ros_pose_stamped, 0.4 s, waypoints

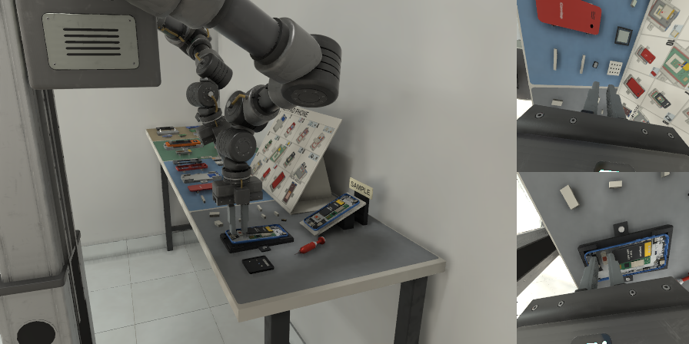R 300 56 33, 1 0 -100, 100 7 1, 18. L 338 348 134, 34 5 -94, 94 6 34, 15. Base. Camera 106 -773 430, 27 92 -29, 96 -28 0
right_pose: {position: {x: 0.2995, y: 0.0565, z: 0.0326}, orientation: {x: 0.683, y: 0.730, z: 0.002, w: 0.004}}
right_gripper: {position: 0.0180}
left_pose: {position: {x: 0.3380, y: 0.3479, z: 0.1336}, orientation: {x: 0.673, y: 0.719, z: 0.138, w: 0.108}}
left_gripper: {position: 0.0149}
base: {forward: 0.0000, left: 0.0000, turn_left: 0.000}

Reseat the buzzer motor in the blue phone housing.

right_pose: {position: {x: 0.3018, y: 0.0563, z: 0.0394}, orientation: {x: 0.683, y: 0.730, z: 0.002, w: 0.005}}
right_gripper: {position: 0.0199}
left_pose: {position: {x: 0.3384, y: 0.3481, z: 0.1333}, orientation: {x: 0.673, y: 0.719, z: 0.138, w: 0.108}}
